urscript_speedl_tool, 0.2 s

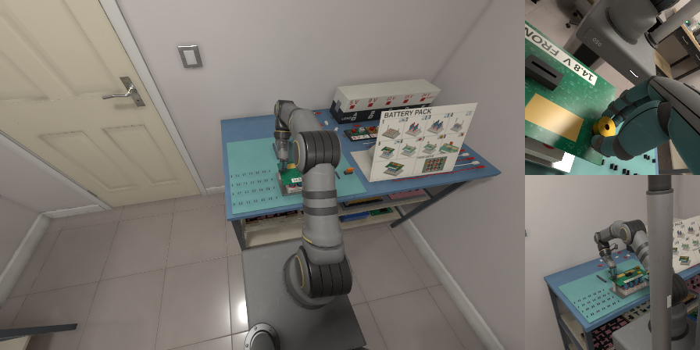R 82 546 462, 0 100 0, -9 0 -100, 21, tips 13 22 104, 17 56 106, 4 56 106. Base. Camera 651, 0 80 61, 100 0 0

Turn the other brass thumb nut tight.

speedl(in_tool([0.001, 0.002, 0.000, 0.01, 0.01, -0.04]), a=5)
rq_move(239)
set_thumb([0.001, 0.014, 0.001])
set_index([0.000, 0.018, -0.004])
set_middle([0.000, -0.003, -0.004])
set_base([0.000, 0.000, 0.00])
